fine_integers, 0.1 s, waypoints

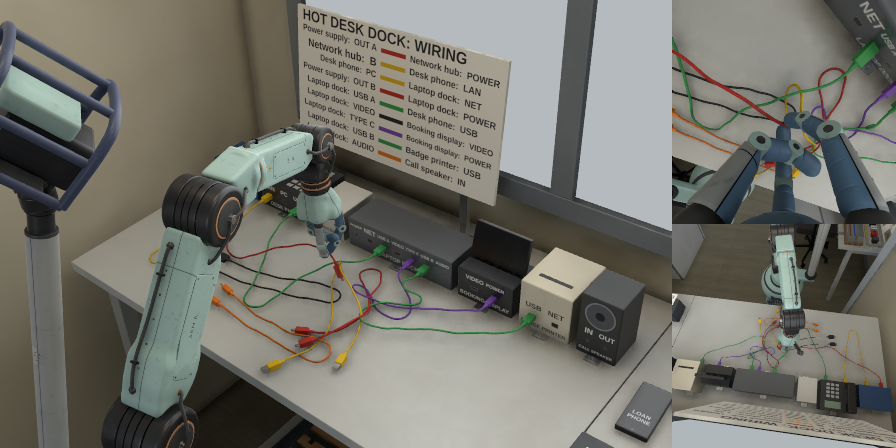R 526 98 96, 1 -5 -100, 13 -99 5, 15, tips 0 29 102, 9 4 147, -8 4 146. Base. Camera -495 -911 1179, 59 56 -58, 65 -75 -7
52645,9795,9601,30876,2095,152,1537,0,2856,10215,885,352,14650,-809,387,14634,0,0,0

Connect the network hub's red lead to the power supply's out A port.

52795,10622,9891,31633,2446,24,88,0,2875,10268,515,269,14492,-486,327,14504,41,28,1
